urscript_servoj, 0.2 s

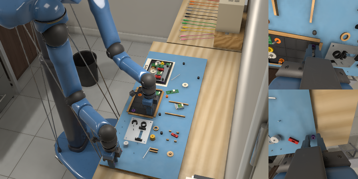R joints 38 1 103 0 -103 -38, 365 -437 37, 0 0 -100, 1 -100 0, 26. L joints -39 19 80 0 -99 39, 446 -81 40, 0 0 -100, 0 -100 0, 12. Torso joints 720. Base. Camera 821 -1246 1400, -26 67 -70, 95 30 -7
servoj([0.6593, 0.0144, 1.7946, -0.0003, -1.8037, -0.6674]) # right
rq_move(183) # right
servoj([-0.6827, 0.3252, 1.3990, -0.0032, -1.7234, 0.6866]) # left
rq_move(222) # left
set_torso([0.720])
set_base([0.000, 0.000, 0.0000])

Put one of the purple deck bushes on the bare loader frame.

rq_move(232) # right
servoj([-0.6827, 0.3258, 1.3974, -0.0032, -1.7225, 0.6866]) # left
rq_move(181) # left
set_base([0.000, 0.000, -0.0001])
